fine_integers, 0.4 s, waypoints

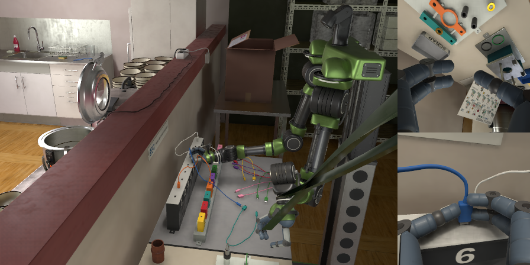R 714 -177 177, 98 -18 0, -18 -97 17, 8, tips 0 -12 126, 12 12 130, -12 15 131. L 292 657 293, 36 20 -91, -65 75 -9, 25, tips 0 22 129, 12 -20 131, -12 -20 131. Base. Camera 360 1651 1097, 15 -91 -39, -99 -17 1
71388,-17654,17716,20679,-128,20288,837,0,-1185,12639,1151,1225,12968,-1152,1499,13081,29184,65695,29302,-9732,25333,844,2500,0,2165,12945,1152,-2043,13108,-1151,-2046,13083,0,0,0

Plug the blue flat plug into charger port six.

71226,-17668,16127,20744,-129,20231,0,0,162,11839,1151,114,12356,-1152,-30,12267,29214,65695,29292,-9739,25352,832,2465,0,2148,13021,1151,-2053,13101,-1151,-2056,13076,0,-2,0
